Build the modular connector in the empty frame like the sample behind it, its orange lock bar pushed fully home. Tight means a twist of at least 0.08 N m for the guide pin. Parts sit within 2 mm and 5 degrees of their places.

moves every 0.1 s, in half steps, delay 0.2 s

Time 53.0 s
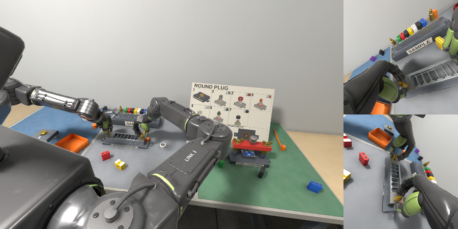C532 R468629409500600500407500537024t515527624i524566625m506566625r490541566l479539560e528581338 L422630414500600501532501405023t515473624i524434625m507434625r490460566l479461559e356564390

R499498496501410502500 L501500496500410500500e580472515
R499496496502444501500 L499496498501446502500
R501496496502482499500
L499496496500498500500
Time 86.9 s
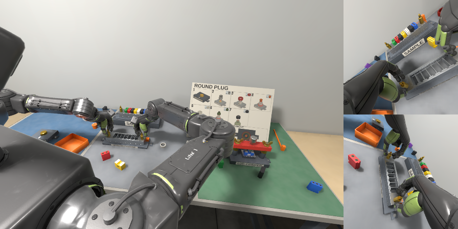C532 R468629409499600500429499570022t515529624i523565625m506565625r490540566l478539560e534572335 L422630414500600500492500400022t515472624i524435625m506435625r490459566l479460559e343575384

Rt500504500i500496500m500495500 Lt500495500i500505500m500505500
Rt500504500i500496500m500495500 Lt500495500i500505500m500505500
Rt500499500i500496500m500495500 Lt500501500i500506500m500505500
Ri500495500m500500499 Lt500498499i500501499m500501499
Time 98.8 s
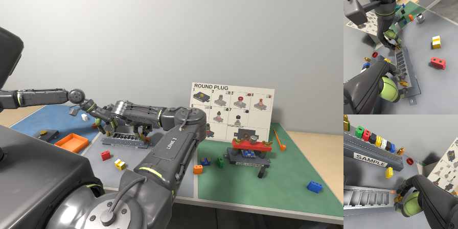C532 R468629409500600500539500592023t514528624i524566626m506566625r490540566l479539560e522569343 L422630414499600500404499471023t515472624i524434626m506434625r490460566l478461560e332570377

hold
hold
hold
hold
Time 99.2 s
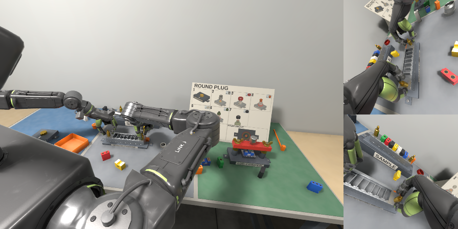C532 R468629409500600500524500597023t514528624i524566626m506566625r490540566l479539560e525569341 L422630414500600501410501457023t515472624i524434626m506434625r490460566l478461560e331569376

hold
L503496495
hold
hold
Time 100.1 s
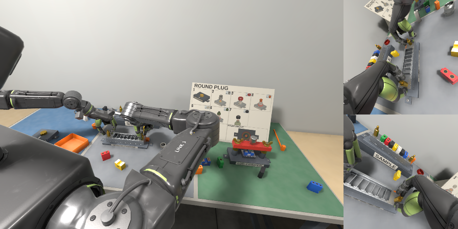C532 R468629408500600500525500597015t515532624i524561626m506562625r490540566l479539560e525569341 L422630414500600501410500457015t515469624i524439626m506438625r490460566l478461560e331568376

Rt500499500i500494500m500495500 Lt500496500i500501499m500505500
Ri500494500m500495500 Lt500496500m500506500
Rt500505499i499497499m500498499 Lt500496498i499507498m500503498
Rt501516495i498494497m500495497r500500498l500500498 Lt501487495i498512497m499506496r500499498l501499498
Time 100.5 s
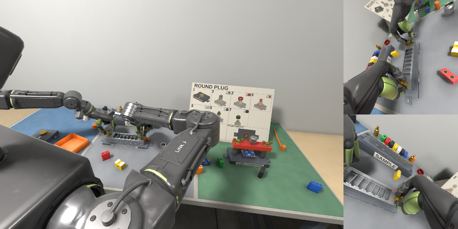C532 R468629409499600500525500597010t515531625i524556626m506557626r490540566l479539560e525569341 L422630414500600501410500457010t515466625i524441626m507442626r490460566l478461560e331568376

R501500496500502500500t502525491i497491495m499491495r500500497 L501498496500502500500t501483494i497514496m499508495r500500497
R501498498500510500500t503527489i497488495m499489494l501500497 L501498496500510500500t501481493m499509495l501499497
R501498498500522500500r500500497 L499498496500522500500t502479492i497514495m500509495r500500497
R501498498500542500500t502518494i499492497m500492496r500500497l501501498 L499498498501542502500t503477491i497515494m500511495r500500497l500500498
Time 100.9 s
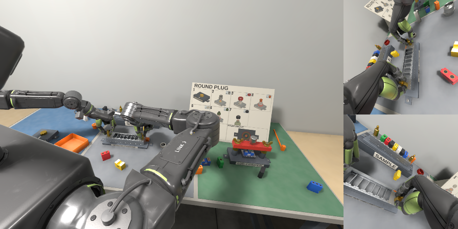C532 R468629408499600500528500596006t515535624i523555625m506557625r490540564l479539557e524569342 L422630414500600500409501460006t515465624i524443626m506443625r490460563l479460557e331569376

R501498498500560500500m500491496l500500498e453504525 L501498498501560502500t502478491r500500497l500500498
R503498497500568500500t505521492i498491496m500489494r500500497l500500498 L501498496500568500500r500500497l500500498
R503498497499568498500t506523491i497491496m499487494l500500498 L500498494500570500500t498478491l500499498
R503498497499568498500t508525490i497491496r500501497l500501498e440506523 L500496494501570502500i495517493m499508495r500499497l500499498
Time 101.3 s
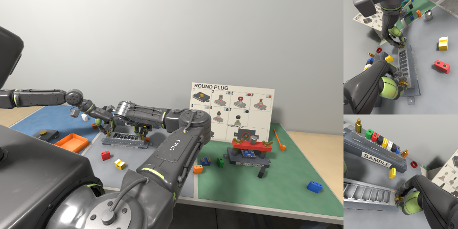C532 R468629408499600500563500577006t511535624i524553625m506558625r490540561l479540555e515571346 L422630414500600501400500498005t520464624i525442626m506445625r490460560l479460555e334570378

R503498497500570500500m499486493r500501497l500501498 L500496492499570502500
R505496494500568500500t511524490l500501498 L500496492501570502500t494480491i495519492m500507496l500499498
R505496494500568500500 L500496492501570502500t493482492r499499499e557504530
R505496494500570500500t514523491r500501499l500501499 L500496492501570502500t491482492m501505497r499499499e561500529
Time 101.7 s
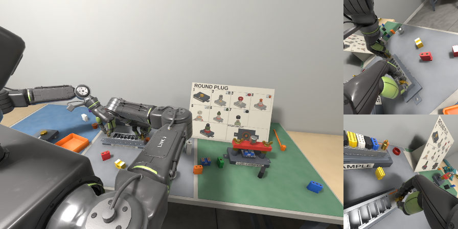C532 R468630409499600500593500536003t508536623i523551624m505559625r490541557l478541552e503573351 L422630415501600501412500548002t522461623i524440627m505447623r491459557l479459552e343573384

R504496493500566500500 L498496492501566502500t489483492m500502498e560502525
R501496491498540499500t518523491i499497499m500484492 L496494493501542502500t486483492i496521491r500499499l500500499
Rt520522491m500483491r499501499
R503496491500502500500 Lt484485493m501500500r500499499
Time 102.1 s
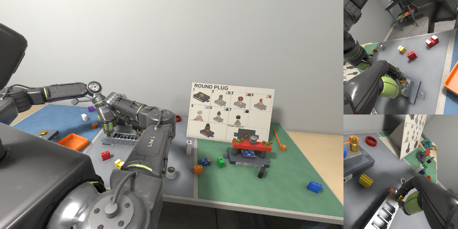C532 R468630409500600500600500494000t505539622i523548623m505560626r490542557l478542551e491575353 L422631415501600500441501581000t525459622i525441627m505450622r490458556l478458551e353573389

Rt521521491m500482490r500501499
Rt513517494m500486493 Lt492490496i496515495
R504494493t506506499i500499500m500495498 L497492490t495496499i498505499m500500499
R504492493t500499500i500501500m500501500r500499500 Lt500501500i500499500m500499500
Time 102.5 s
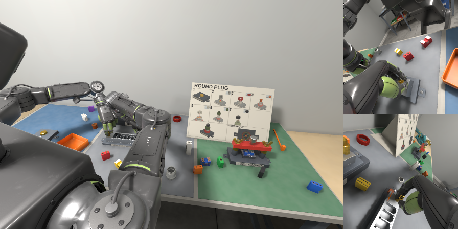C532 R468630409500600500600500493000t505539622i523548623m506560626r490543556l478542551e491575353 L423631415501600500441501581000t526459622i526441627m505451622r490457556l478458551e354573389

Rt501497500i500504500m499503500 Lt499503500i500497500m500496500
Rt501495500i501507501m499505500 L497490490t499505500i500495499m500494500
R503490491t506482501i502524502m500515499r500498503l501498502 L497490490t493520502i499484499m500482501r500502503l500501504
R505486490t508477502i500533501m501520499r500499506l500499503 L497486490t491527501i498482498m501474501r500502506l500501503
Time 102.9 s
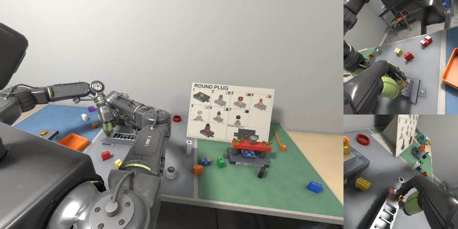C532 R468629409500600500600500492006t505536622i523549623m505564626r490542556l478542551e491575353 L422630415501600500442500581004t526462622i526438627m505448622r490457556l478458551e354573389

R504470493t508483501i498531499m501512499r500499505l501498506 L498470492t492519501i498486499m501474501r500501505l501502506
R507454496t505492501i498513500m501504500l500500504e506460500 L502456501501496502500m501484501r500500503l500500503
R535452479501494502500i500500501r500501504l500500502e550446493 L523466514501474502500t497501500i499499500m501496501r500500502l500500503e510486505
R568460456500488500500l500500502e597450481 L546484521498450501500m501501501r500500502l500500502e508490506
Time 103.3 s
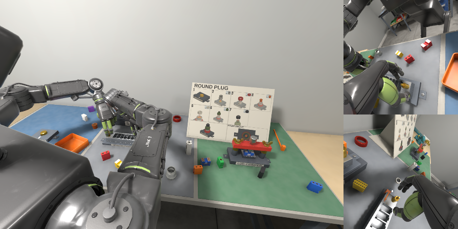C532 R469622407500600500600500493052t514515624i523583624m506580625r490540562l478540557e492571353 L423623414500600501439500579050t517485624i524421625m506419624r490459561l478460556e353571389

R589470435500482500500t501500500e615440465 L558492524500436500500t499500501r500500502e504494501
R595480421500480500500r500500502e614428450 L555498521500430500500m500501501r500500502e492496500
R596484418498478501500l500500501e612438436 L549498516501426498500r500500502l501500501e488492495
R597486422498476501500r500499501e609464427 L543498516501424498500r500500502
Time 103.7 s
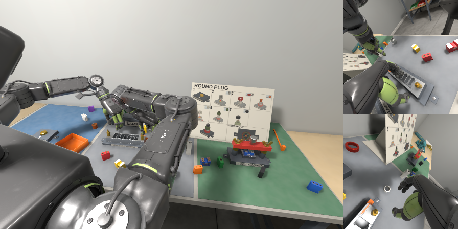C532 R488616393500600501600500506050t515515624i524579625m506579625r490541565l478540558e517557345 L434623420499600500409500541050t515485624i523421625m506421625r490459564l478460558e354569389

R601490427498474501500e608482415 L541500519502424499500
R607494434500472500500l501499501e600492404 L543500518500424500500l500501501
R610496443500472500500e593498394 L543498516499426498500
R610496449498474499500e581500389 L540498515501428498500
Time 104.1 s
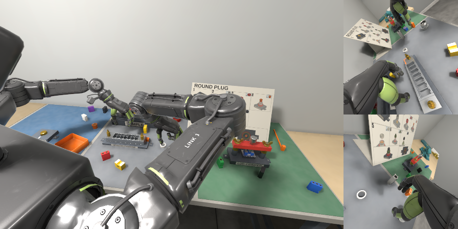C532 R511615378500600501596500527050t515515624i524579625m506579625r490540566l479539559e540551326 L443623425499600499401499484049t515485625i523421625m506421626r490459566l479461559e353565389

R608498456499474498500 L538500514502430499500e532476509
R608500463500474500500 L536500516502432499500e541496512
R611500468500474500500 L539500517499430498500e557502516
R617502472499472498500 L541502519499426498500e570500516
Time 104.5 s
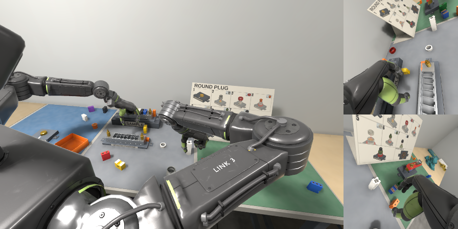C532 R532615370499600500590500543050t515515624i524579625m506579625r490540566l479539560e556553300 L451623428500600500418500442049t515485625i523421625m506421626r490459566l478461560e359560390

R621504477499472498500 L542500521502426499500e582498515
R622508481500472500500 L542504521500428500500e589502510
R622510488500474500500 L539506519499436498500e592500505
R619512493499476498500 L534508517500446500500
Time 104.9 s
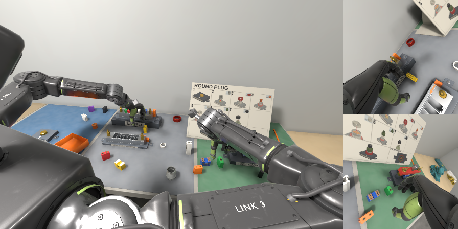C532 R558617365499600500579501561050t515515624i524579625m506579625r490540566l479539560e562559277 L460624433500600500460500408049t515485625i523421625m506421626r490459566l478461560e376560393

R614514496499478498500 L527506515502458499500
R611516499500478500500 L520510511500470500500
R598520499502482499500 L511506507500482500500
R583522497501486498500
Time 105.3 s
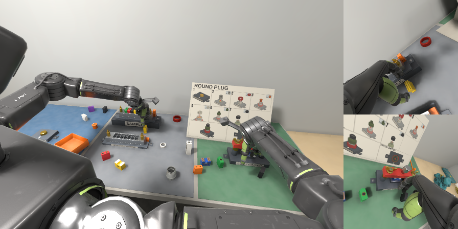C532 R585620364499600499567501574050t515515624i524579625m506579625r490540566l479539560e562563270 L467626436500600500492500400049t515485625i523421625m506421626r490459566l478461560e391561393

R560520496499490498500
R541516496500494500500e500502515
R520510496502496499500e500500508
Re500496506
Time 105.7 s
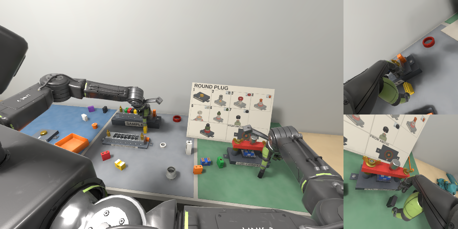C532 R601626363499600500561501579050t515515624i524579625m506579625r490540566l479539560e562564272 L468626436500600500495500400049t515485625i523421625m506421626r490459566l478461560e392561393

R498500499499500498500
hold
hold
R498496499
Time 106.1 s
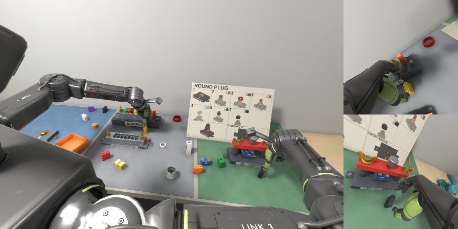C532 R601626363500600500560500580050t515515624i524579625m506579625r490540566l479539560e562563272 L468626436500600500495500400049t515485625i523421625m506421626r490459566l478461560e392562393

L496498499
L494498502
L494498502
hold
hold
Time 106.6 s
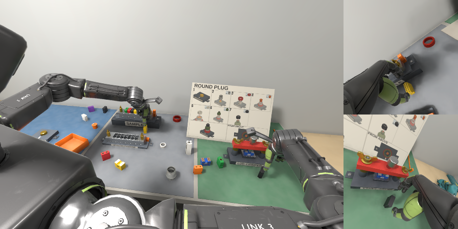C532 R601626363500600500560500580050t515515624i524579625m506579625r490540566l479539560e562563272 L468627437500600500495500400049t515485625i523421625m506421626r490459566l478461560e392562393

hold
Lt500502500i500497501m500504498
Lt500510501i498489502m499517489
Lt500519500i495480500m499531472
Lt500522499i494480498m500530457
Lt500518497i496485497m501517462
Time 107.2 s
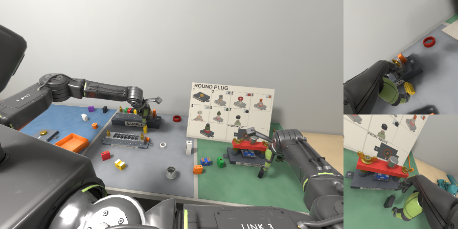C532 R601626363500600500561500580050t515515624i524579625m506579625r490540566l479539560e562563272 L467627437500600500495500400055t515495626i521409627m505439613r490459566l478461560e392562393

L494498502t500510498m501505478
Li497487496m500501492
Li497486495
Li496484494
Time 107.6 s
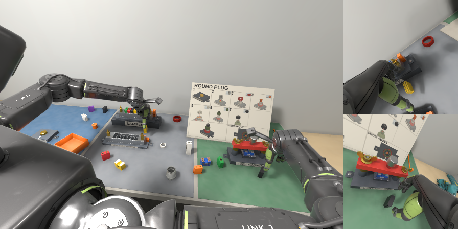C532 R601626363500600500561500580050t515515624i524579625m506579625r490540566l479539560e562563272 L468627435500600500495500400067t515512623i518404627m506456576r490459566l478461560e392562393

Li495482493m500500499
Li495481493
Li496481492
Rt500497501i499504501m500495498
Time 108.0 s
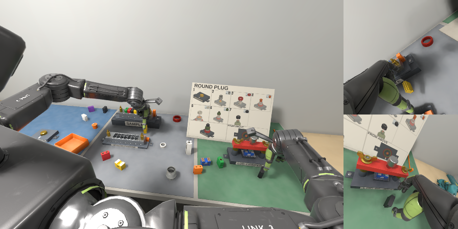C532 R601626363500600500561500580050t515515624i524579625m506579625r490540566l479539560e562563273 L468627435500600499494499400068t515512623i516402626m506457574r490459566l478461560e392562393

Rt500489502i497513502m499482489
Rt500480500i495521500m499470471 Li497482492
Rt500478498i494520498m500471458 Li497480491
Rt500484497i494513497m501485464 Li497479490
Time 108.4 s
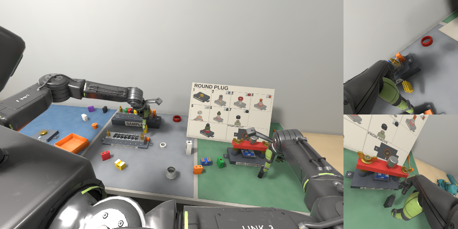C532 R601626363500600500561500580057t515504626i521592627m505560613r490540566l479539560e562563273 L468627435500600499494499400068t515512623i515402626m506457574r490459566l478461560e392562393

Ri496506498m501495479 Li497478489
Rm500499492 Li497477488
Rm500499496 Li497476488
Li497475487
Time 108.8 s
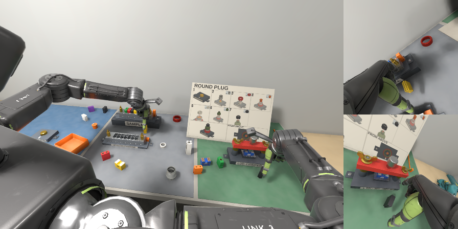C532 R601626363500600500561500580071t515488623i515605624m506544576r490540566l479539560e562563273 L468627435500600499494499400068t515512623i515401626m506457574r490459566l478461560e392562393

Li498474486
Rt500502501i500499500 Lt500497501i498479491
R496500501t500518502i500489502 L490496516t500484501i499504499
R494502502500502500500t501517501 L488500516i500509500
R492504500i500485501 L486504515t500487500i500511500
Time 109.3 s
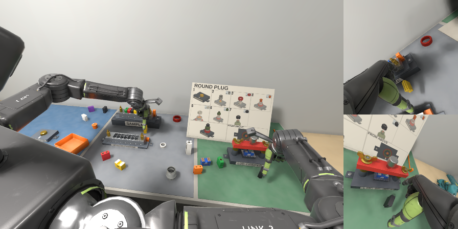C532 R601626363500600500560500580066t515492624i515602625m506544574r490540566l479539560e562563273 L468627435500600499494499400063t515508624i515402626m506457574r490459566l478461560e392562393

R491504499t500509500i500488500 L489506505t500489500i500511500
R495504497t500507500i500490500 L492504500t500493500i500505500
R497504497500502500500t500507500i500491500 L493506498500498500500t500490500i500505500m500500499l501500499
R495504497i500496500 L496506499t500482498i501515498m500500497r500500497l501500498
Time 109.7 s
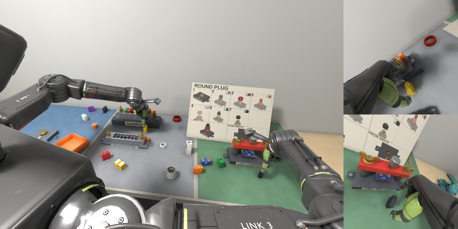C532 R600628363500600500561500579041t515509625i515585626m506544574r490540566l479539560e562564273 L466628437500600500495500400039t515491624i515417626m506457574r490459566l478461560e391563393

R495506497t500503500i500496500 L496506499t501474496i502524496l501500497
R498504499i500497500 L496504499t500498500i500504500m500500501r500500501l500500501
R498504499t500511499i501489498m500500498r500500498l500501498 L498506499t500510501i499491501r500500502
R498504499t500504500i500494499m500499500r500500499l500500499 L498506499l500500502
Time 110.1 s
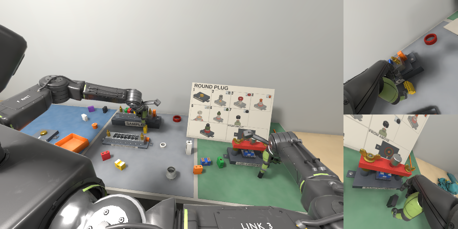C532 R600630363500600500562500579033t515513624i515580626m506544574r490540566l479539560e562564273 L466630437500600500496500400010t516471622i516435623m506457572r490460564l479461558e391564393

R498504499t500499500i500502500m500500501r500500501l500500501 L498506499r500500501
R498510499i499506501r500500501l500500501 L498512499
R496518499l500500501 L498522499
R496520499 L498524499i500498500
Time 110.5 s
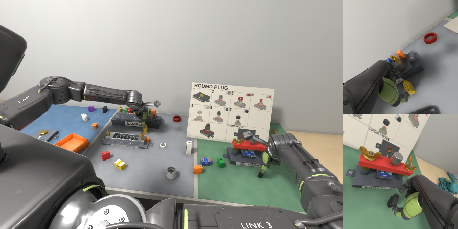C532 R600632363500600500562500579031t515515624i515578625m506544574r490540566l479539560e562565273 L466633437500600500496500400029t515485624i515424625m506457574r490460566l479461559e391565393

R498516501 L496520501
R498510501 L496518501i500494501
L496518501i500493501
Li500492501
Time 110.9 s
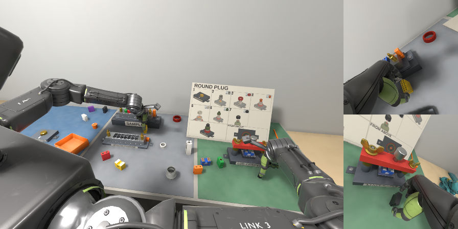C532 R600636363500600500562500579032t515515624i515578625m506544575r490540566l479539560e562566275 L466634437500600502496502400029t515485624i515425625m506457574r490460566l479461559e392567393

hold
Li501491501
hold
Li501491500
R495498506 Li501491500
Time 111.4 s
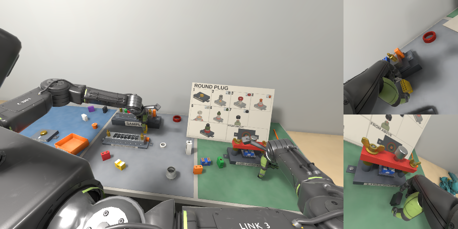C532 R600636363500600500562500579032t515515624i515578625m506544575r490540566l479539560e562566275 L466634437500600503496503400030t515485624i515424626m506457574r490460566l479461559e392567393

R494498508 Li501490500
hold
R499500504 Li501489500
hold
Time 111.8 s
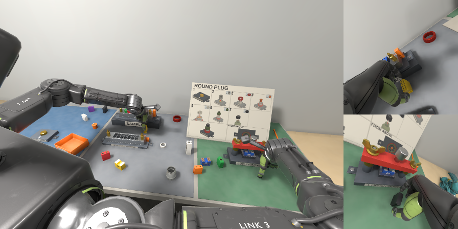C532 R599635363500600500562500579032t515515624i515578625m506544575r490540566l479539560e562566275 L466634437500600503496503400030t515485624i515424625m506457574r490460566l479461559e392567393

Li502488500
Rt500506500i500495500
hold
Ri500495500 Li502488500
Rt500504500i500495500
